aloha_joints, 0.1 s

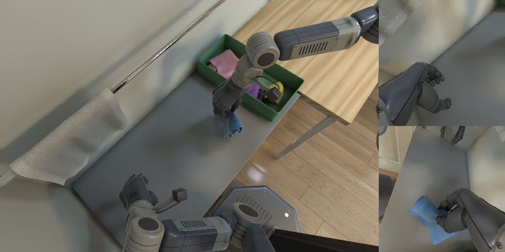R joints 50 95 -97 100 105 -61 -21, 441 -144 158, -13 -19 -97, 37 90 -23, 6, tips 15 39 123, 21 60 125, 4 60 125, -13 56 121, -28 57 109. L joints -36 34 61 115 -4 -105 -37, 462 216 129, -2 -10 -99, -98 18 0, 45, tips 15 -17 124, 21 -77 125, 4 -77 125, -12 -77 122, -28 -80 109. Torso joints 556. Camera 315 171 775, 28 -28 -92, -74 -67 -3
[-0.631, 0.592, 1.057, 2.010, -0.066, -1.825, -0.652, 0.47, 0.015, -0.017, 0.124, 0.021, -0.077, 0.125, 0.004, -0.077, 0.125, -0.012, -0.077, 0.122, -0.028, -0.080, 0.109, 0.865, 1.664, -1.689, 1.737, 1.831, -1.060, -0.364, 0.06, 0.015, 0.039, 0.123, 0.021, 0.060, 0.125, 0.004, 0.060, 0.125, -0.013, 0.056, 0.121, -0.028, 0.057, 0.109, 0.556]

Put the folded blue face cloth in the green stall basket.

[-0.631, 0.592, 1.057, 2.009, -0.066, -1.824, -0.652, 0.47, 0.015, -0.017, 0.124, 0.021, -0.077, 0.125, 0.004, -0.078, 0.126, -0.012, -0.078, 0.122, -0.028, -0.080, 0.109, 0.886, 1.673, -1.669, 1.738, 1.839, -1.063, -0.345, 0.00, 0.016, 0.050, 0.119, 0.020, 0.051, 0.122, 0.005, 0.058, 0.124, -0.013, 0.055, 0.121, -0.028, 0.058, 0.109, 0.556]
